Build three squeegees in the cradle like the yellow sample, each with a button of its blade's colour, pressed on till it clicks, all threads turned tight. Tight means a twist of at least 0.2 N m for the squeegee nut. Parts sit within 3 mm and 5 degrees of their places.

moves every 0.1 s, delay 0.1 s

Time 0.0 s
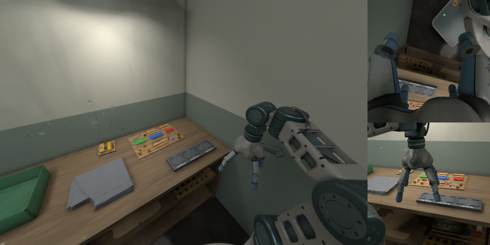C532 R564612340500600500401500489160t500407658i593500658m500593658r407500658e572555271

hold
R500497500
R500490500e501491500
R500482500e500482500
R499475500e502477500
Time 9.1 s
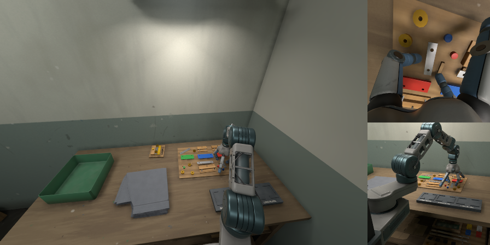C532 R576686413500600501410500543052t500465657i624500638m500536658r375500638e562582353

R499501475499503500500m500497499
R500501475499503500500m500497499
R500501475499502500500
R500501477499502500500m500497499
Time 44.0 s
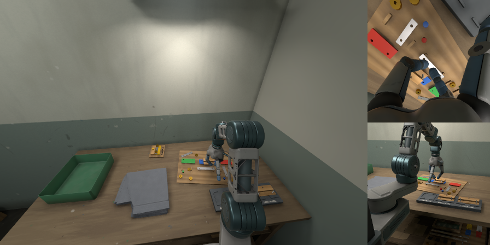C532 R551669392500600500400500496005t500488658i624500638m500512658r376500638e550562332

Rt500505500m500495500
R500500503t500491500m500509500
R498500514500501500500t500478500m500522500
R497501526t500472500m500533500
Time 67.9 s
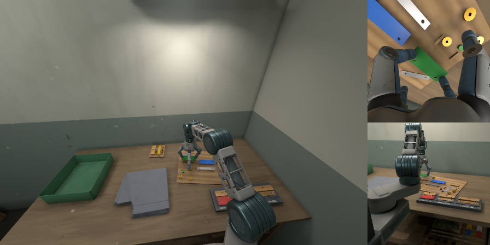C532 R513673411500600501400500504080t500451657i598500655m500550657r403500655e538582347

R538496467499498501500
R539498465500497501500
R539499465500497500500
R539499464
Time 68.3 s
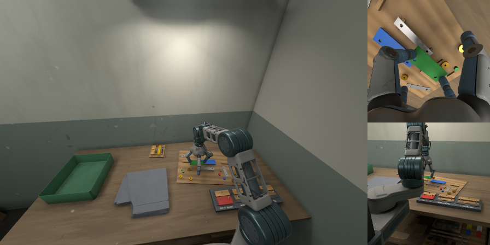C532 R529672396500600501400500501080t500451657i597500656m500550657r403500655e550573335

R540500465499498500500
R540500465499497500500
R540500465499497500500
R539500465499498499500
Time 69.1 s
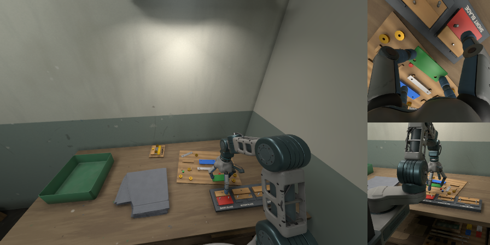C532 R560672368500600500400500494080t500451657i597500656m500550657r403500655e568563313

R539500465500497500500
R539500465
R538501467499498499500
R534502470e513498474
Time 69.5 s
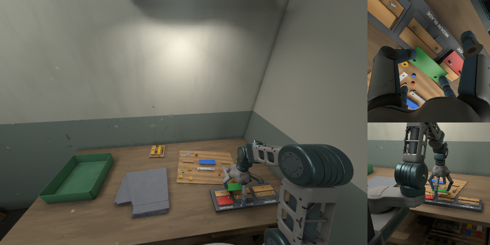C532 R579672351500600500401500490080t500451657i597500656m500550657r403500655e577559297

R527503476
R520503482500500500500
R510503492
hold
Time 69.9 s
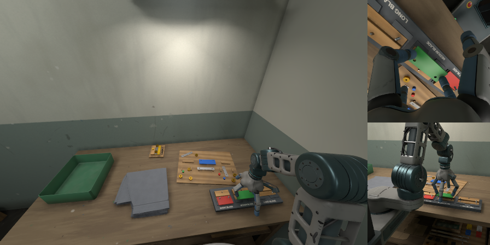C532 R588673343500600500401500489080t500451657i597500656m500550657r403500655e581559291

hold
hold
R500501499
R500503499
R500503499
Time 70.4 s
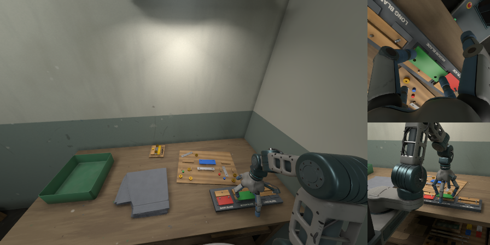C532 R588674343500600500401500489080t500451657i597500656m500550657r403500655e581559291

R500503500
R500504500
R500505500
R500507500
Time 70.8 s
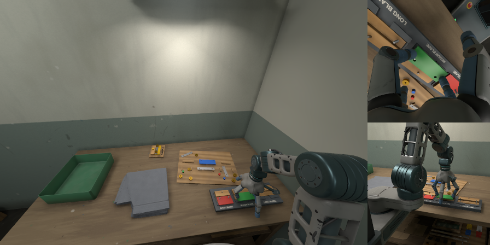C532 R588676343500600500401500489080t500451657i597500656m500550657r403500655e581560292

R500508500
R500508500
R500507501
R500506500
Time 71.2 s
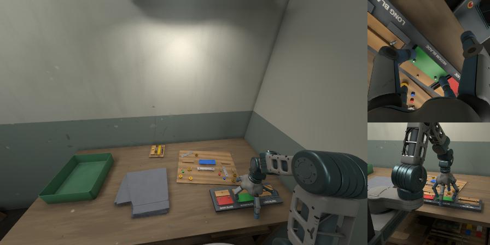C532 R588679343500600500401500489080t500451657i597500656m500550657r403500655e581561295

R500504500
R500502500
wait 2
R500500500t500512497i503500499m500479495r497500499
R500499500t500499500i513500493m500495499r487500493
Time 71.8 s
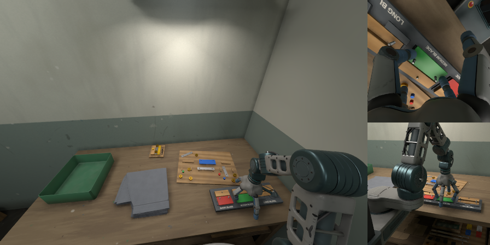C532 R588680343500600500401500489080t500451657i597500656m500550657r403500655e582561295

Rt500484501i516500491m500514501r483500490
R500497500t500478500i519500487m500521500r480500487
R498489502i517500488m500522500r484500488
R496482506500501500500i511500492m500512499r489500491
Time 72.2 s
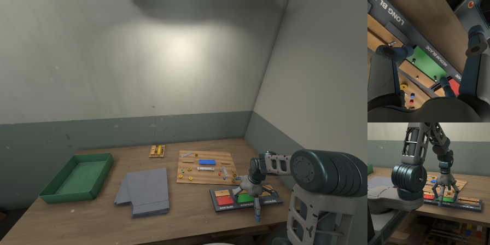C532 R588679343500600500401500489110t500434658i615500645m500563658r384500645e581560294

R488483519t500497500i507500495
R480488532499502500500
R475494541499503500500
R473498543500503500500
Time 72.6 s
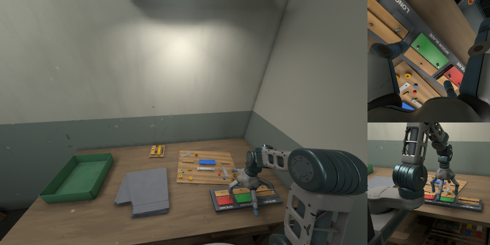C532 R582673353500600500400500492123t500428657i624500638m500571657r376500638e578561300

R472500543500503500500
R472500544500503500500
R472500544501503500500
R473500544501503500500e486515532
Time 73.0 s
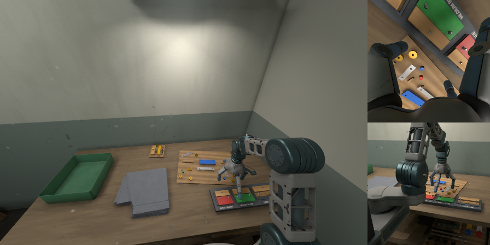C532 R570673371500600499400500496123t500428657i624500638m500571657r376500638e572565316

R473500544501503500500
R473500543501503500500
R472501544501502500500
R472502543500502500500
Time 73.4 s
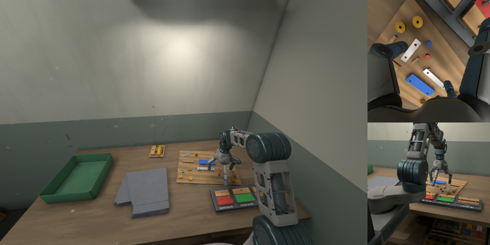C532 R559672390500600500400500501123t500428657i624500638m500571657r376500638e565572330

R474503541500503500500
R477504538
R482506529501501500500
R487507520
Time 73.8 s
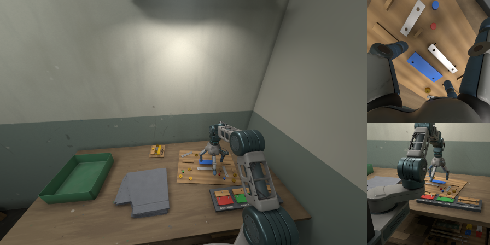C532 R548674407500600499400500504123t500428657i624500638m500571657r376500638e557580344

R494505510
hold
R500500500
hold
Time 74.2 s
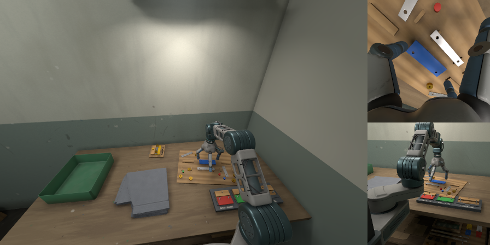C532 R546676411500600499400500504123t500428657i624500638m500571657r376500638e556582346

hold
R501507500
R501514500
R500516500
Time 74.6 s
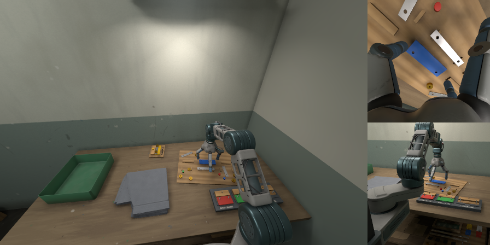C532 R546678411500600500400500504123t500428657i624500638m500571657r376500638e556583347

R500514500
R500510500
R500507500
R500504500
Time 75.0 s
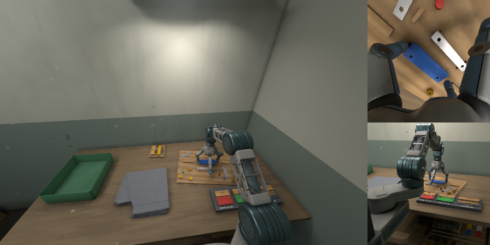C532 R546683411500600500400500504123t500428657i624500638m500571657r376500638e556585348

hold
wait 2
Rt500506500m500494500
hold
R500499500t500506500m500494500
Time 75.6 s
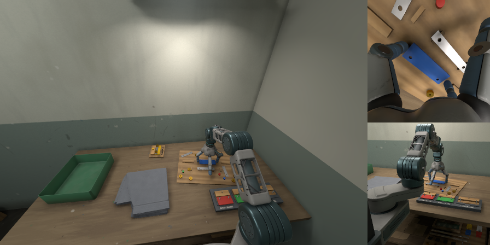C532 R546684411500600500400500504118t500431657i624500638m500569657r376500638e556585348

Rt500501500m500498500
Rt500507500i499500501m500489500r502500502
Rt500508500i497500503m500488500r503500503
Rt500509500i495500504m500487500r505500504
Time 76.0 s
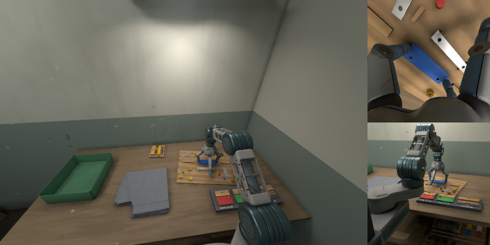C532 R546683411500600500400500504111t500435657i624500638m500565657r376500638e556585348

Rt500510499i495500505m500487499r507500505
Rt500510499i495500504m500487499r507500505
Ri493500505m500486498r505500504
Rt500511499m500484498r503500503
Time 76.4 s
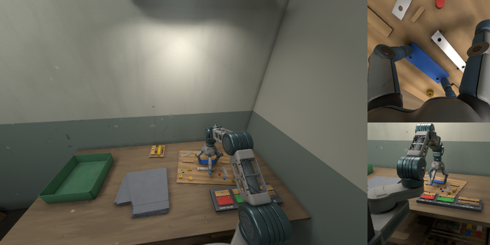C532 R546683411500600500400500504098t500441657i618500644m500558657r384500644e556585348

Rt500512499i493500505m500482498r504500503
Rt500513499i493500505m500481498r506500504
R500500500t500514499i493500505m500480497r507500505
R500497500t500515499i494500504m500478497r507500504
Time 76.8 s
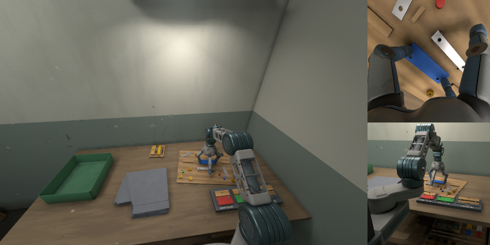C532 R546683411500600500400500504098t500441657i611500649m500558657r388500647e556585348

R500491500t500515498m500477496r507500504
R500487500t500516498m500475496r507500504
R500486500t500517498i498500501r506500503
R500489500i498500501r506500503
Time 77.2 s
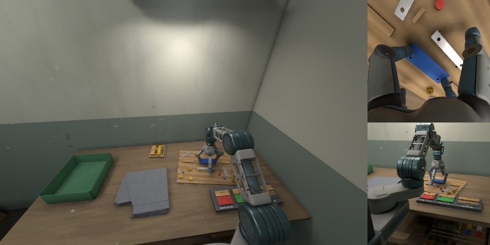C532 R546680411500600500400500504098t500441657i605500652m500558657r396500652e556583347

hold
Ri497500501
hold
Ri497500501r501500501
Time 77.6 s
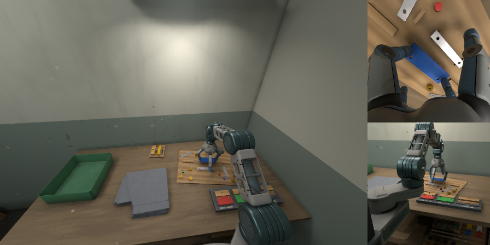C532 R546678411500600500400500504098t500441657i601500654m500558657r402500655e556582346

R500498500i496500502
R503490498e504497494
R509483493e508491488
R521485482500499500500e515486481
R533492472500498500500e522484475
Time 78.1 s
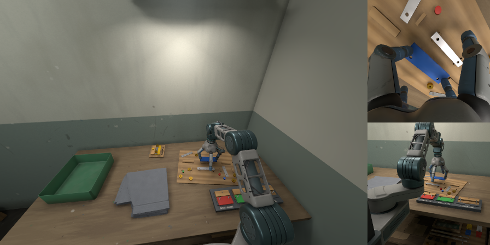C532 R549673409500600500400500504098t500441657i598500656m500558657r402500656e559579342

R540496467500497500500
R543498465
R542500465499498500500
R542500464499497500500
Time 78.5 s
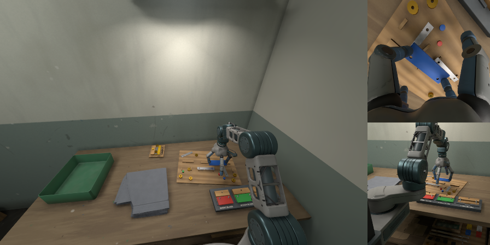C532 R565671395500600500400500501098t500441657i598500656m500558657r402500656e570572329

R543499465499497500500
R543499465500497500500
R542500465500498500500
R542500464499498500500
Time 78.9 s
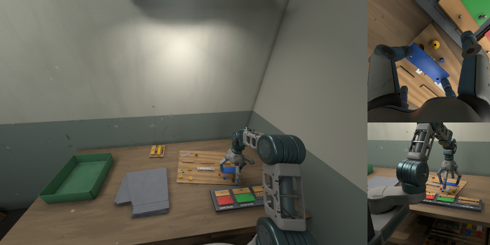C532 R584671380500600500400500496098t500441657i598500656m500558657r402500656e579567317

R542500464499498500500
R543500465499498500500
R543500465500497500500
R542500465500497500500
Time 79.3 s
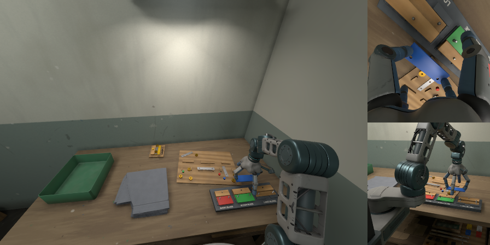C532 R602671364499600500400499493098t500441657i598500656m500558657r402500656e587565306

R540501466499498500500e518500476
R538502469499499500500
R530504475
R521504483
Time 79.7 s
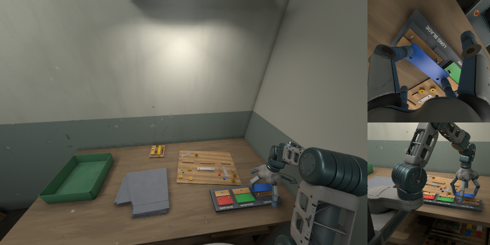C532 R618673351499600499401499490098t500441657i598500656m500558657r402500656e594565298

R511503492
R504501497500500499500
hold
hold
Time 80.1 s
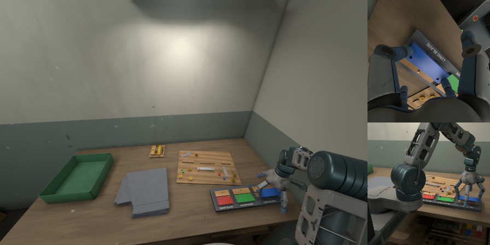C532 R622674347500600499401500489098t500441657i598500656m500558657r402500656e595565296

hold
R499501500
R499503500500499500500
R500504500
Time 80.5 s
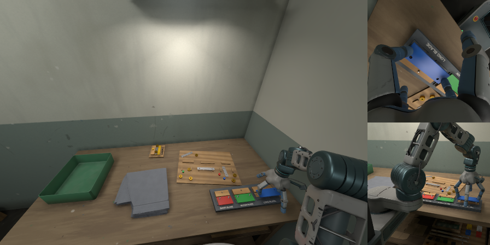C532 R622674347500600499401500489098t500441657i598500656m500558657r402500656e595566296

R500504500
R500504500
R500505500
R500506500
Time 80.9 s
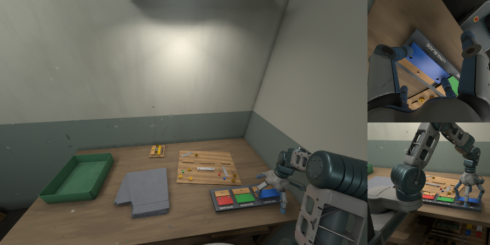C532 R622676347500600499401500489098t500441657i598500656m500558657r402500656e596566297

R500507500
R500508500
R500508500
R500506500
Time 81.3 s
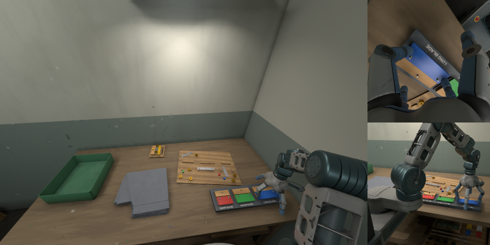C532 R622680347500600499401500489098t500441657i598500656m500558657r402500656e597568299

R500504499
hold
R500501500
hold
hold
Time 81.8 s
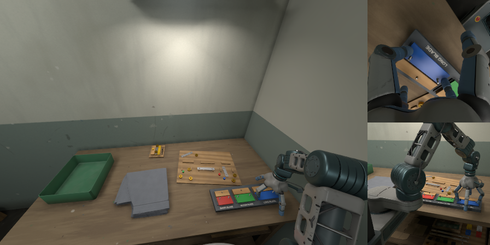C532 R622681347500600499401500489098t500441657i598500656m500558657r402500656e597568299

R500500500t500514499i502500499m500478497r498500499
Rt500504500i513500493m500491500r487500493
R500499500t500492501i518500489m500507501r485500491
R499497501t500488500i518500488m500512500r477500484
R497489502t500486500i514500490m500515500r483500487
R493481504t500493499i511500491m500510499
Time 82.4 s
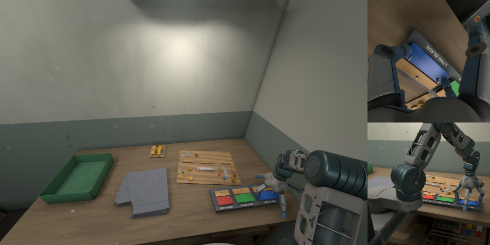C532 R622680347500600499401500489113t500433658i615500646m500565658r384500645e596567299

R480482512500501501500t500498500m500504500
R466488521500502501500r498500498
R457494526500503500500
R454497527500503500500m500499500
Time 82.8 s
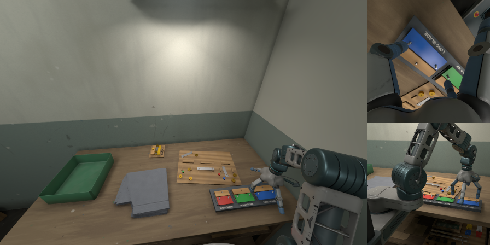C532 R612673353499600500400499491124t500429657i623500639m500572658r376500638e590564301

R453500527500503500500
R454501528500502500500
R454500528500502500500
R454500527500503500500e481506519
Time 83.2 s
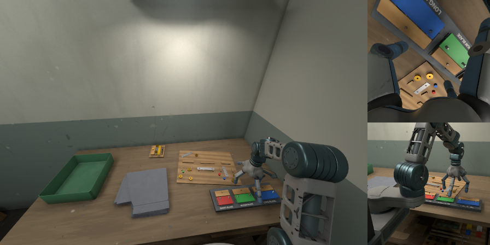C532 R592673365500600500400500495123t500429658i624500639m500571658r376500638e581565310

R454500528500503500500
R454500528501503500500
R454500528501503500500
R454500527500502500500
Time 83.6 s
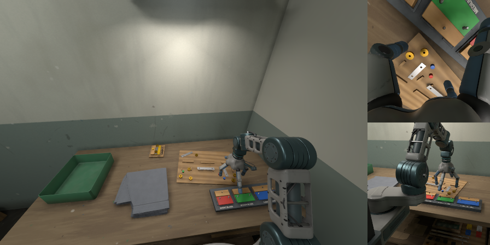C532 R573672377500600500400500500123t500429658i624500639m500571658r376500638e572567319

R454500527500502501500
R454501528500503501500
R456503527
R460504524501502500500
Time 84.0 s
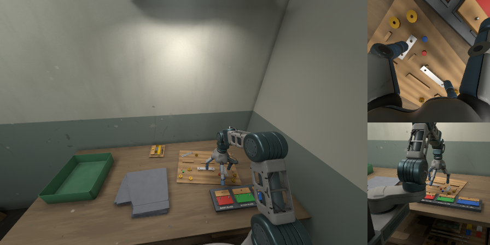C532 R553673389500600499400500504123t500429658i624500639m500571658r376500638e562571330

R469506518
R479508513
R489506507
hold
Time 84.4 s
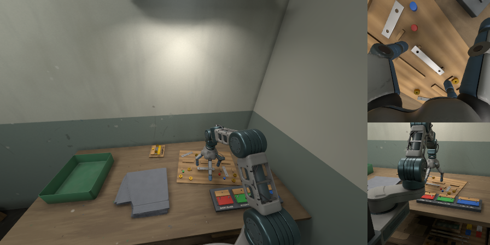C532 R541676396500600500400500505123t500429658i624500639m500571658r376500638e556574336

hold
hold
hold
R500507500
